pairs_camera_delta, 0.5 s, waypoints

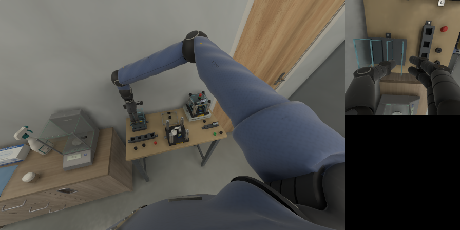R -290 26 918, 1 67 75, 25 72 -65, 31, tips 0 -28 177, 15 26 178, -15 26 178. Base. Head -14 48. Camera 855, 0 -66 -75

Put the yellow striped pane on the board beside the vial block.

position x=+1 y=+3 z=+4 rotation rx=+0.4 ry=-0.2 rz=+0.2 grip=-2 thumb thumb_x=+0 thumb_y=+3 thumb_z=+0 index index_x=+0 index_y=-2 index_z=+0 middle middle_x=+0 middle_y=-2 middle_z=+0 | base forward=+0 left=+0 turn_left=+0.0
